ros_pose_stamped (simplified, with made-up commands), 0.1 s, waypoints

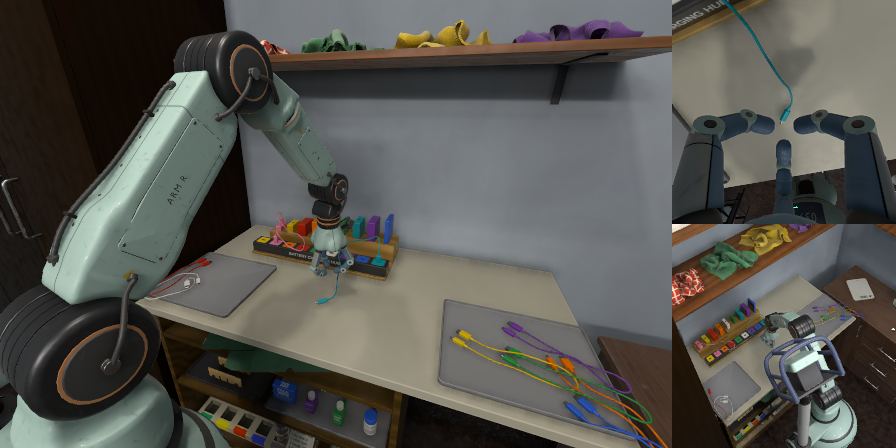R 517 -68 94, 8 4 -100, -73 -68 -8, 24, tips 0 -20 132, 17 10 133, -17 10 133. Base. Camera -144 -360 551, 85 35 -40, 38 -93 0
pose: {position: {x: 0.5171, y: -0.0683, z: 0.0943}, orientation: {x: -0.915, y: 0.401, z: -0.027, w: 0.033}}
gripper: {position: 0.0239}
thumb: {thumb_x: 0.0000, thumb_y: -0.0200, thumb_z: 0.1322}
index: {index_x: 0.0173, index_y: 0.0102, index_z: 0.1327}
middle: {middle_x: -0.0173, middle_y: 0.0097, middle_z: 0.1326}
base: {forward: 0.0000, left: 0.0000, turn_left: 0.000}

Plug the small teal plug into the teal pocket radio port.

pose: {position: {x: 0.4993, y: -0.0537, z: 0.0759}, orientation: {x: -0.922, y: 0.386, z: -0.006, w: 0.000}}
gripper: {position: 0.0237}
index: {index_x: 0.0174, index_y: 0.0102, index_z: 0.1326}
middle: {middle_x: -0.0174, middle_y: 0.0097, middle_z: 0.1325}
base: {forward: 0.0000, left: -0.0002, turn_left: 0.000}
